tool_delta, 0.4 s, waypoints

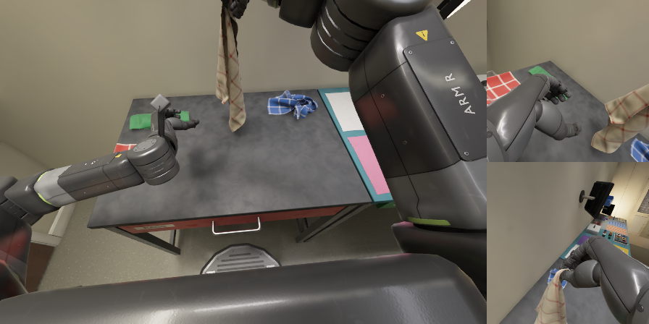R -28 149 536, 7 81 59, 93 -27 26, 0, tips 15 41 125, 22 52 126, 4 47 125, -12 47 122, -28 49 109. L -165 372 394, 44 50 75, 86 0 -51, 52, tips 15 -13 125, 21 -80 125, 4 -80 126, -13 -81 121, -28 -83 109. Base. Head -5 56. Camera 1410, 0 84 55, 100 0 0

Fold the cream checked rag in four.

R501501500500500502501t502517494i498490496m501495497r500500500l500500500 L501501500501501500499t500500500i500500501m500500500l500500500 B500500500 E501500
